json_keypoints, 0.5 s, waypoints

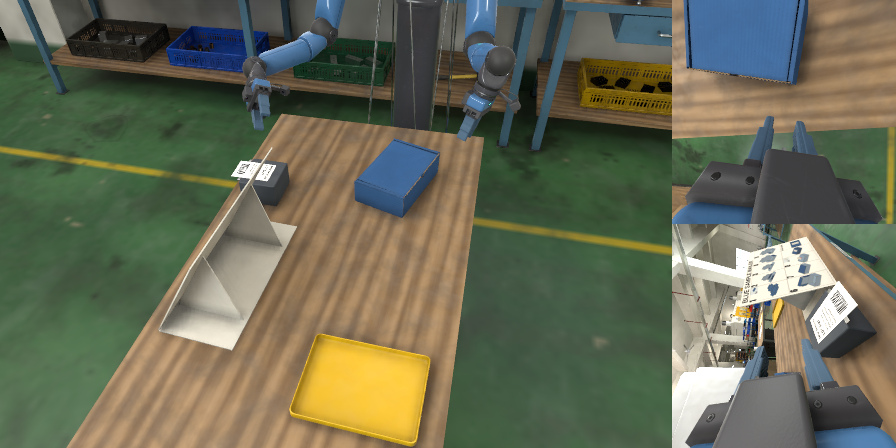R 684 -321 187, 87 44 -23, -1 -46 -89, 49. L 576 261 156, 17 -27 -95, -92 29 -24, 29. Base. Camera 1906 307 1027, -69 -23 -69, -29 96 -4
{"right": {"points": [579.5, -373.3, 215.6, 683.9, -304.9, 217.9, 683.5, -336.9, 156.9]}, "left": {"points": [555.8, 293.4, 269.9, 552.7, 268.4, 150.0, 598.5, 254.0, 162.0]}, "base": [0.0, 0.0, 0.000]}

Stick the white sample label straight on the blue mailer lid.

{"right": {"points": [579.4, -372.5, 216.7, 683.4, -303.3, 218.1, 683.1, -336.1, 157.5]}, "left": {"points": [554.4, 295.2, 269.1, 551.9, 268.9, 149.5, 597.5, 254.4, 161.9]}, "base": [18.7, -79.1, 0.000]}
